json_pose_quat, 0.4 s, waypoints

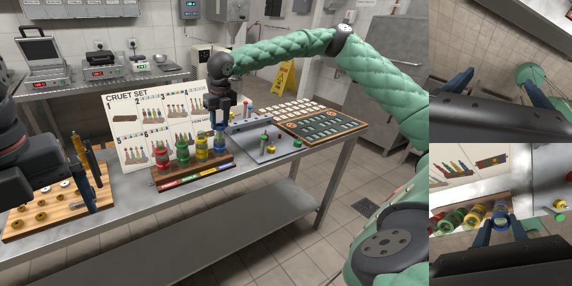R 678 118 1021, 1 0 -100, -21 -98 0, 40. L 439 647 1144, 0 0 -100, 0 -100 0, 110. Base. Camera 142 589 1402, 65 -54 -54, -64 -77 0
{"right": {"position": [0.678, 0.118, 1.021], "rotation": [0.002, -0.994, 0.106, -0.003], "gripper": 0.040}, "left": {"position": [0.439, 0.647, 1.144], "rotation": [0.001, 1.000, 0.000, -0.001], "gripper": 0.110}, "base": [0.000, 0.000, 0.000]}

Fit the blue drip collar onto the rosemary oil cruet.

{"right": {"position": [0.678, 0.118, 1.003], "gripper": 0.030}, "left": {"position": [0.440, 0.647, 1.144], "rotation": [0.000, 1.000, 0.000, -0.001]}}
